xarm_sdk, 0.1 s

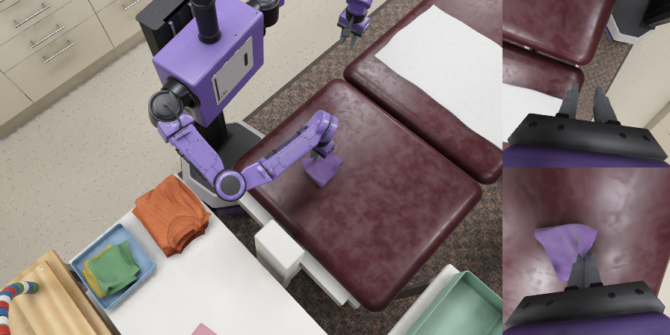R 462 16 814, 2 0 -100, -99 12 -2, 5. L 329 407 941, 0 0 -100, -100 0 0, 30. Base. Camera 654 -547 2024, -26 30 -92, 80 60 -4
right.set_servo_cartesian([461.5, 16.4, 814.4, -178.9, 0.2, -97.0])
right.set_gripper_position(41)
left.set_servo_cartesian([328.9, 407.4, 941.4, -179.7, 0.2, -90.1])
left.set_gripper_position(270)
base.move(0.0, 0.0, 0.0)

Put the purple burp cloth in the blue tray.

right.set_servo_cartesian([465.6, 15.8, 835.8, -180.0, 0.2, -97.0])
right.set_gripper_position(0)
left.set_servo_cartesian([328.5, 407.3, 941.4, -179.7, 0.2, -90.1])
